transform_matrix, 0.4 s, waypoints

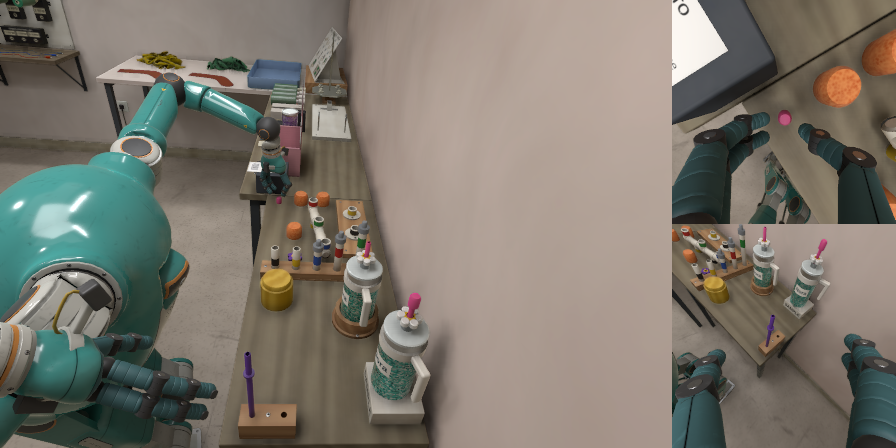R 202 -361 305, 70 26 -67, 53 -81 25, 126, tips 0 -75 146, 12 74 147, -12 74 147. L 442 464 53, 13 11 -99, 71 -70 2, 31, tips 0 25 146, 12 -23 147, -12 -24 147. Base. Camera 293 -660 718, 26 78 -57, 96 -25 9
right matrix: 0.479 0.531 0.699 0.202 0.526 -0.811 0.256 -0.361 0.703 0.245 -0.668 0.305; gripper: 0.126; thumb: 0.000 -0.075 0.146; index: 0.012 0.074 0.147; middle: -0.012 0.074 0.147
left matrix: 0.692 0.710 0.131 0.442 0.702 -0.704 0.111 0.464 0.171 0.016 -0.985 0.053; gripper: 0.031; thumb: 0.000 0.025 0.146; index: 0.012 -0.023 0.147; middle: -0.012 -0.024 0.147
base: 0.000 0.000 0.000

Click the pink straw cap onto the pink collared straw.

left matrix: 0.685 0.717 0.132 0.445 0.707 -0.697 0.120 0.465 0.178 0.011 -0.984 0.037; thumb: 0.000 0.024 0.146; middle: -0.012 -0.023 0.147
